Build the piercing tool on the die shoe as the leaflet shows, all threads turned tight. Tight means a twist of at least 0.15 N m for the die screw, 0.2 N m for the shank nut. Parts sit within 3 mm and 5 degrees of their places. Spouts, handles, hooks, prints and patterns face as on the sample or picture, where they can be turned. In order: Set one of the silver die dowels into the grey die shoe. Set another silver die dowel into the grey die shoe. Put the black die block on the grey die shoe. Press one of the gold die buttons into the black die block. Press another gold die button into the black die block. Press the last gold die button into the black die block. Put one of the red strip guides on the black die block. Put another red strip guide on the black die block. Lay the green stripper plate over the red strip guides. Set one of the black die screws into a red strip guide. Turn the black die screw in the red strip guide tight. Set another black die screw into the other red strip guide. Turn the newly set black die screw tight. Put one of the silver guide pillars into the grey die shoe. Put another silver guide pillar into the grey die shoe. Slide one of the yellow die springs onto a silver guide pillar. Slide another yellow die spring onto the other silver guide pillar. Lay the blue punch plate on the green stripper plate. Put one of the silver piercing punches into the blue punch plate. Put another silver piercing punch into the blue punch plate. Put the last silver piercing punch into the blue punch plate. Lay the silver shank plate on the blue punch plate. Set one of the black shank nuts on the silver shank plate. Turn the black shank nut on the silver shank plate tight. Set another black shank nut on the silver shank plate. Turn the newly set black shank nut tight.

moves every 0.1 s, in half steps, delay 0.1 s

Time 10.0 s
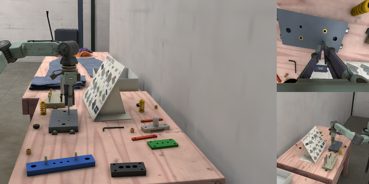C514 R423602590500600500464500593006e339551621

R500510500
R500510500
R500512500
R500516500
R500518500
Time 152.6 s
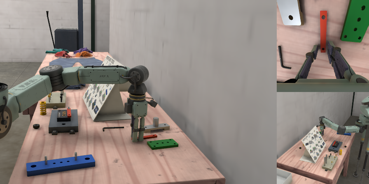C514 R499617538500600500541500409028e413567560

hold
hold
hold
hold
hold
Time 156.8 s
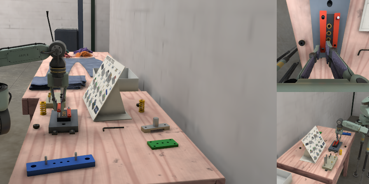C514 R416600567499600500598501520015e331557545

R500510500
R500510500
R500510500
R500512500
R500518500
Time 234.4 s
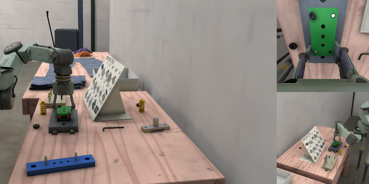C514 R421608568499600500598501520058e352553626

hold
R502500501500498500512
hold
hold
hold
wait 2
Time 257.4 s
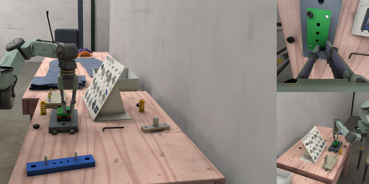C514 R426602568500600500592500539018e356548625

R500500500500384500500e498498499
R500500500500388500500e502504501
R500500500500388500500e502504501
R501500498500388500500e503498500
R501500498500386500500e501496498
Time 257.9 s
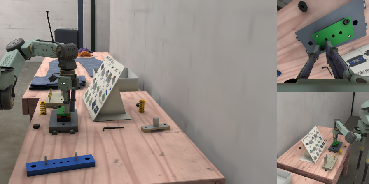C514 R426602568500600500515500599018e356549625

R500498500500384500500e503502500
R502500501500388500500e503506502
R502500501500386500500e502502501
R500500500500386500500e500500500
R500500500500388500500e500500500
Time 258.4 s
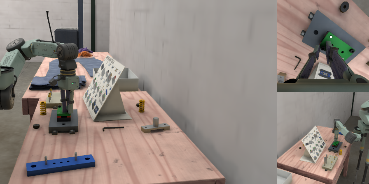C514 R426602568500600500424500565018e356548625

R500500500500384500500e502504501
R502500501500386500500e495490497
R499498502500390500490e485470487
R499498502500402500500e490480490
R500500500500424500500
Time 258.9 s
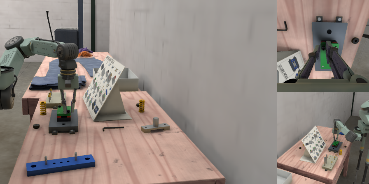C514 R426601569500600500404500471017e355546624

R502502501500466500500
R502500501500512500500
R502500501500560500500
R502500501500592500497
R502500501500606500500e525554523
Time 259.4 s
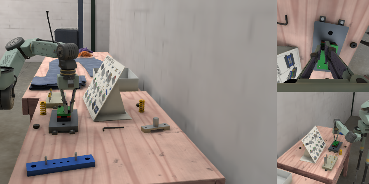C514 R426602568500600500404500474010e356547624

R502500501500610500500
R500500500501610498500e521544515
R500500500500610500500e505514506
R500500500500610500500e500504503
R500500500500612500500e502504501
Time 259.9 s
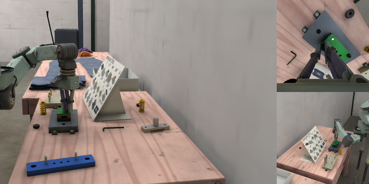C514 R426602568500600500423500564010e361558629

R500500500500612500500e497498500
R499500502500608500500e500502500
R499500502500608500500e500502500
R499500502500608500500e496496499
R499500502500610500500e495490497
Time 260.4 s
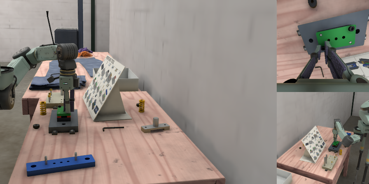C514 R426602568500600500511500599010e361559629

R499500502500608500500e502504501
R500500503500610500500e502504501
R500500503500608500500e496496499
R500500503501608498500e500502500
R500500503501608498500e500502500
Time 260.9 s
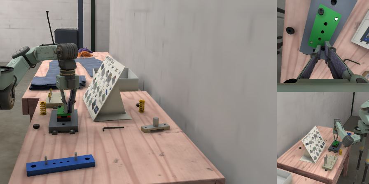C514 R426602568500600499588501547010e361558629

R500500503500610500500e498496499
R500500503500608500500e497494498
R500500503501608498500e497500500
R500500503501608498500e500502500
R500500503500608500500e500502500
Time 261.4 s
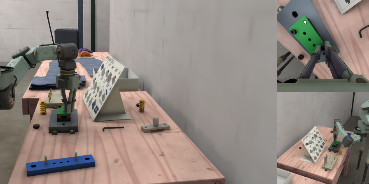C514 R426602568500600500589500454010e361559629

R500500503500610500500e500502500
R500500503500612500500e500500500
R502500501501610498500e500500500
R502500501500610500500e500498500
R502500501500606500500e510520507
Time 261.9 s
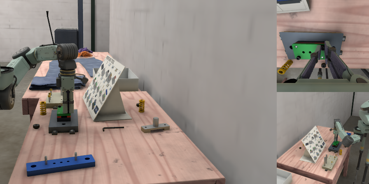C514 R426602568500600500521500402010e361559629

R502500501500594500500e519538511
R502500501500574500500
R502500501500544500500
hold
hold
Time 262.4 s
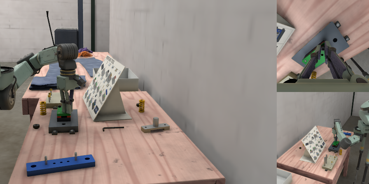C514 R426602568500600500450500414010e365566630

R500500503500500500500
hold
hold
R500500500500500500500
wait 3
R502500501500494500508
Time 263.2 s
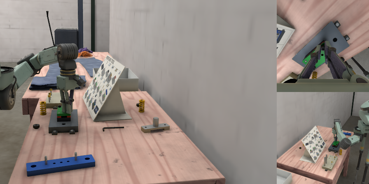C514 R426602568500600500449500414010e366567630

R500500503500486500500
R502500501501466498500
R500500500500444500500e479464492
R498500499500416500500
R497500500500398500500e464436482
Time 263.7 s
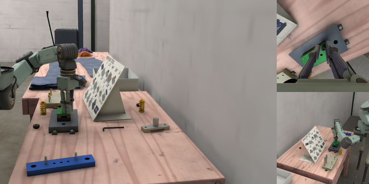C514 R426602569500600500469500405018e363563630

R497500500500388500500e460430477
R500500500500386500500
R500500500500386500500e483468486
R500498500500388500500e496498499
R500500500498388499500e500508503
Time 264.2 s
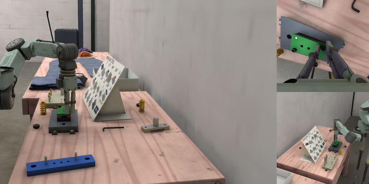C514 R426602569500600500562501421018e356548625

R501500498500386500500e499500502
R498500499500386500500e498498499
R500500497500386500500e502504501
R500500500500386500500e503506502
R500500500500386500500e503500500
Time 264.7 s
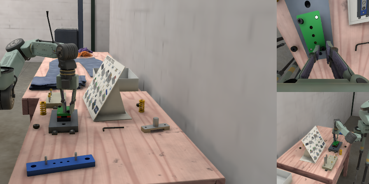C514 R426602569500600500600500500018e356549625

R500498500500386500500e501498498
R501500498500388500500e503500500
R501500498500386500500e504504501
R500500500500386500500e503500500
R500500500500384500500e498496499
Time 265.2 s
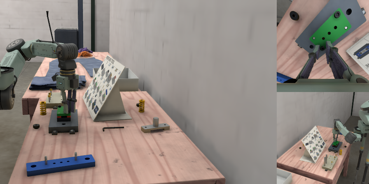C514 R426602568500600500544500590018e356549625

R502500501500388500500e498492496
R502500501500388500500e498492496
R500500500500386500500e498496499
R500500500500384500500e502502501
R500500500500386500500e503504502
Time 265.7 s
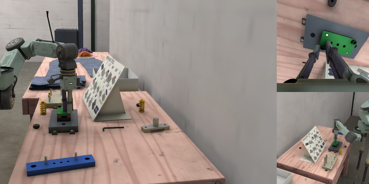C514 R426602568500600500447500585018e356548625

R502498501500388500500e500500500
R500500500500386500500e498498499
R500500500500388500500e500504503
R500500500500390500490
R500500500500402500500
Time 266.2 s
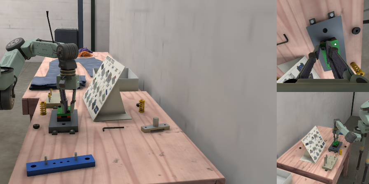C514 R426602569500600500400500500018e356548625

R499500502500422500500
R500498503501466498500
R500498503500512500500
R502498501500558500500
R502498501500592500497
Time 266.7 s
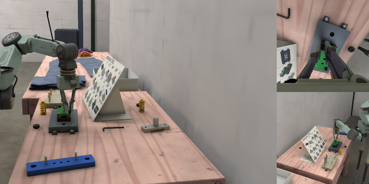C514 R426602568500600500411500454010e353542622

R502498501500608500497
R502498501500610500500
R500498500500612497500e522552518
R500500500500612497500e511530508
R500500500500610500500e503506502
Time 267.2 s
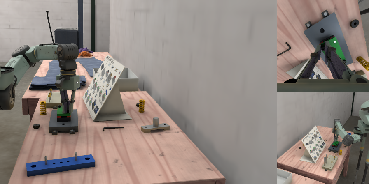C514 R426602568500600500408500540010e361557628

R500500503500608500500e497496498
R499500502500610500500e502506501
R499500502501610498500e503504500
R499500502500608500500e498496499
R500500503500610500500e496496499
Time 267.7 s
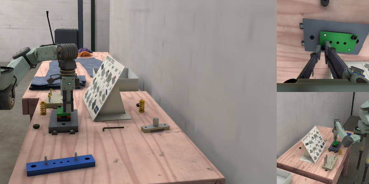C514 R426602568500600500472500596010e361559629

R500500503500608500500e500502500
R500500503500608500500e498498499
R500500503500610500500e497500500
R500500503500608500500e499502502
R500500503500608500500e499502502
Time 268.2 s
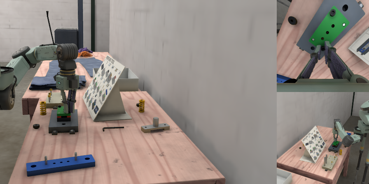C514 R426602568500600500571500570010e361558629

R500500503500608500500e499502502
R500500503500610500500e499502502
R500500503500610500500e493494500
R500500503500610500500e499502502
R500500503500610500500e499504502
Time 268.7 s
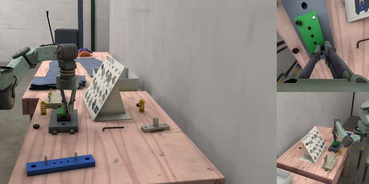C514 R426602568500600500598500481010e361558629

R500500503500610500500e494498501
R500500503500610500500e502504501
R502500501500608500500e503504502
R502500501500610500500e498494499
R502500501500608500500e502508504
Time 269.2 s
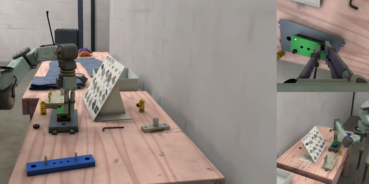C514 R426602569500600500539500408010e361560629

R502500501500606500500e520538510
R502500501500592500500
R502500501500576500500e526542509
R502500501500544500500
hold
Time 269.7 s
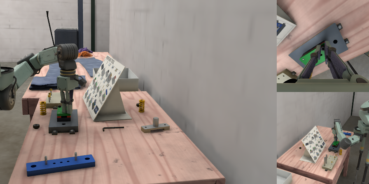C514 R426602569500600500462500408010e366567630

hold
hold
R500500503501496498508
R500500503501488498500
R500500500500466500500
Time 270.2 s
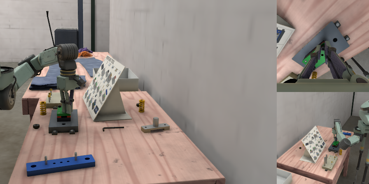C514 R426602569500600500449500414012e366568631

R498500499500444500500e482468494
R500500500500418500500e471450489
R499500502500400500500
R498500499500392500500e462434481
R500500500500388500500
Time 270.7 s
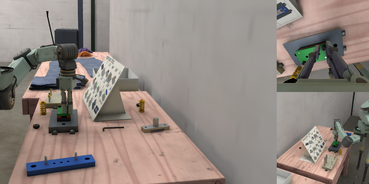C514 R426602569500600500493500400018e361559629

R498500499500390500500e474452481
R500500500498388499500e485478490
R500500500500388500500e492492497
R500500500500388500500e502504501
R500498497500388500500e498496499
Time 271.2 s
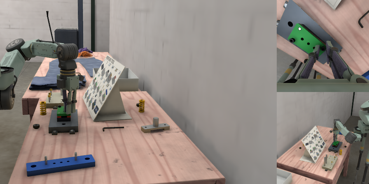C514 R426602569500600500585500447018e356549625

R501500498500388500500e497492498
R500500500500390500500e500500500
R500500500500388500500e503506502
R500500500500390500500e500500500
R501500498500390500500e501498498
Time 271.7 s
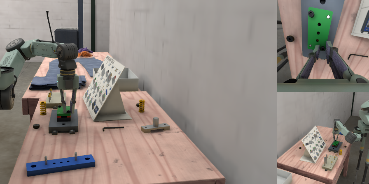C514 R426602569500600500594500534018e356549625

R501500498500388500500e503504502
R500498500500388500500e505508503
R500500500500390500500e502502501
R500500500500390500500e500496497
R500500500500390500500e498494496
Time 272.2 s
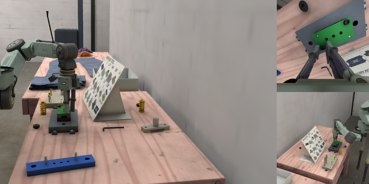C514 R426602568500600500523500597018e356549625

R502500501500390500500e500494497
R502500501500390500500e501496498
R500500500500388500500e503504502
R500500500500388500500e503508502
R500500500500390500500e502502501
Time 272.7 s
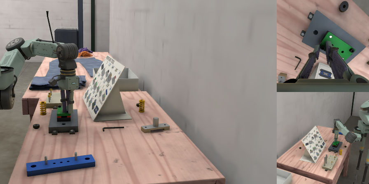C514 R426602568500600500424500566018e356548625

R500498500500388500500e498498499
R500498500500392500500e491482491
R502500501500406500500e493490495
R502500501500422500500
R500500500500454500500e495492497
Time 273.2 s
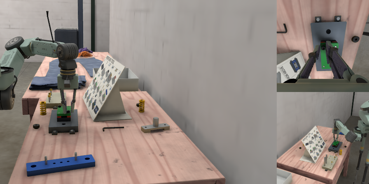C514 R426602568500600500401500484018e355546624

hold
hold
R500502500500500500488
hold
R500500500
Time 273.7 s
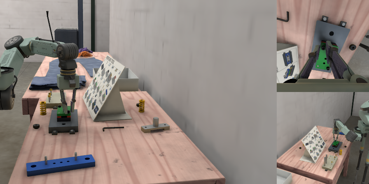C514 R426602568500600500409500458018e355545623

hold
hold
hold
hold
hold
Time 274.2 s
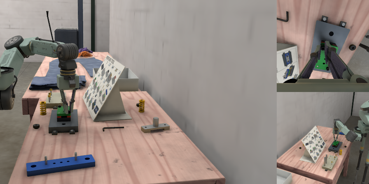C514 R426602568500600500409500458011e355545623

hold
hold
R502498501500528500500
R502498501500556500500
R502498501498584499500
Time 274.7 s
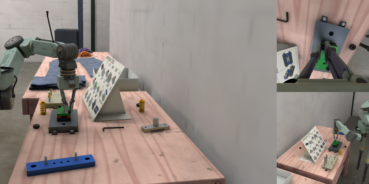C514 R426602568500600500409500459010e355546624

R502498501498602499500
R502498501500610500500e528552520
R502498501501612498500e513526509
R502498501501612498500e502502501
R502498501500612500500e493492500
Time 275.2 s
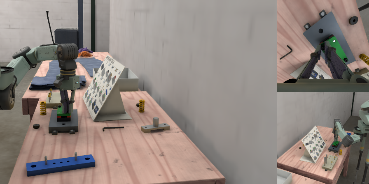C514 R426602568500600500412500548010e361559629

R502498501500614500500e502502501
R500500503500612500500e502504501
R500500503500612500500e497498500
R500500503500612500500e496496499
R500500503500612500500e497500500
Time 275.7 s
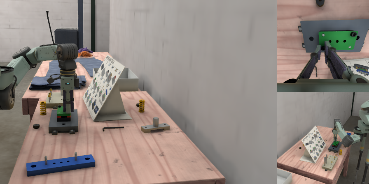C514 R426602568500600500493500600010e361559629

R500500503500612500500e496496499
R500500503500614500500e499504502
R500500503500608500500e500506503
R500500503500584500500e503508502
R502498501500556500500e497496500
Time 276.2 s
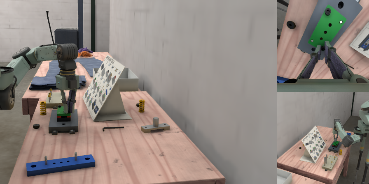C514 R426602568499600500579501562010e361559629

R502498501500540500500e492486497
R502498501501538498500
R500498503501538498500e500508503
R500498503500542500500e496496499
R500500503500566500500e500502500
